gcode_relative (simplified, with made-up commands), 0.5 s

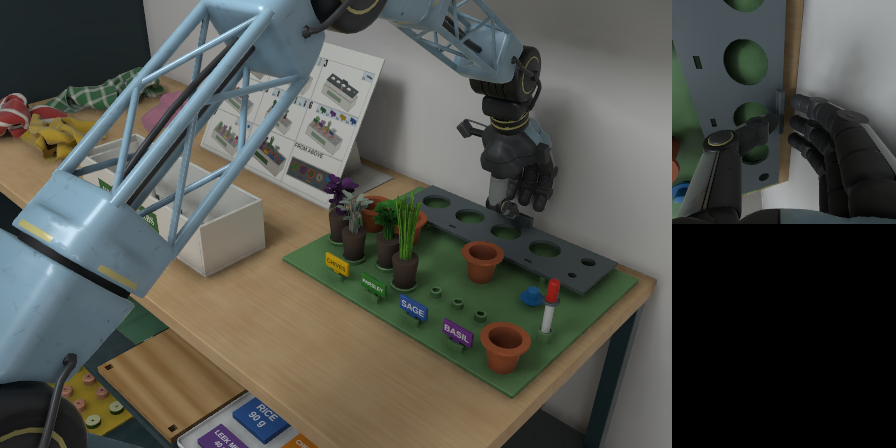R 917 -350 70, 30 -16 -94, 83 -44 34, 14, tips 0 -20 176, 30 17 178, 0 18 178, -30 17 178. Base. Camera -190 -374 662, 81 27 -51, 31 -95 0

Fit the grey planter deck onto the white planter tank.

G91 G1 X-0.3 Y1.7 Z-9.2 A0.0 B0.0 C0.5 S13.8
